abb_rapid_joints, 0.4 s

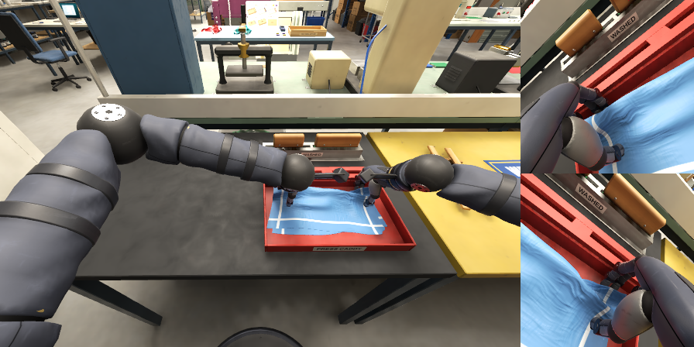R joints 84 74 -93 121 -127 60 -123, 508 -309 31, 0 0 -100, 100 1 0, 44, tips 15 18 125, 24 76 126, 6 77 125, -10 40 65, -22 40 57. L joints 97 4 -107 99 57 -78 103, 508 -82 33, 0 0 -100, -100 -1 0, 43, tips 15 -17 124, 24 -75 125, 6 -76 125, -10 -40 65, -21 -39 59. Torso joints 582. Base. Head 0 45. Camera 132 0 496, 71 0 -71, 0 -100 0
T_ROB_R: MoveAbsJ [83.5,73.7,-93.5,120.5,-127.3,59.5,-122.7], vmax, fine, tool0;
T_ROB_R: g_MoveTo 43.7;
T_ROB_R: Set_thumb [15.1,17.6,124.7];
T_ROB_R: Set_index [23.6,76.0,125.8];
T_ROB_R: Set_middle [5.9,76.6,125.2];
T_ROB_R: Set_ring [-10.0,40.1,65.3];
T_ROB_R: Set_little [-21.9,39.5,57.0];
T_ROB_L: MoveAbsJ [96.9,4.2,-106.7,99.0,56.6,-78.4,103.1], vmax, fine, tool0;
T_ROB_L: g_MoveTo 42.9;
T_ROB_L: Set_thumb [15.2,-17.4,124.4];
T_ROB_L: Set_index [24.1,-75.0,125.3];
T_ROB_L: Set_middle [6.4,-75.6,125.3];
T_ROB_L: Set_ring [-9.8,-40.1,65.3];
T_ROB_L: Set_little [-21.2,-38.8,59.0];
Set_torso [582.4];
Set_base [0.0,0.0,0.0];
Set_head [0.1,44.9];

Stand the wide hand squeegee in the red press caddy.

T_ROB_R: MoveAbsJ [84.4,74.1,-92.8,121.2,-126.1,60.6,-123.2], vmax, fine, tool0;
T_ROB_R: g_MoveTo 43.8;
T_ROB_R: Set_thumb [15.1,17.9,124.5];
T_ROB_R: Set_index [23.6,76.3,125.7];
T_ROB_R: Set_middle [6.3,76.1,125.3];
T_ROB_R: Set_ring [-10.1,40.6,65.3];
T_ROB_R: Set_little [-21.4,39.6,58.8];
T_ROB_L: MoveAbsJ [97.7,4.5,-105.9,99.7,57.4,-79.2,102.9], vmax, fine, tool0;
T_ROB_L: g_MoveTo 43.8;
T_ROB_L: Set_thumb [14.6,-17.6,124.2];
T_ROB_L: Set_index [24.0,-76.4,125.4];
T_ROB_L: Set_middle [6.4,-76.1,125.4];
T_ROB_L: Set_ring [-9.8,-40.2,66.0];
T_ROB_L: Set_little [-20.9,-38.8,59.1];
Set_base [0.1,0.0,0.0];
Set_head [0.1,45.0];
